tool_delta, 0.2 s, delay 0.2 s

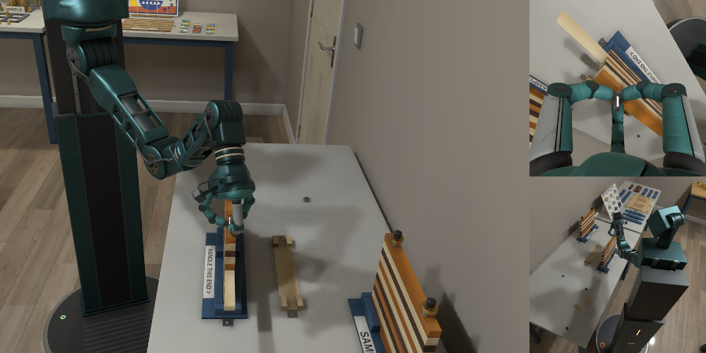R -36 650 898, 0 100 -1, -33 1 95, 16, tips 0 -17 135, 14 8 135, -14 8 135. Base. Camera 864, 3 50 87, 100 -6 0

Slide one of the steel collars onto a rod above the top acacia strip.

R500500501500500500510t500493500i505503500m494504500 B500500500
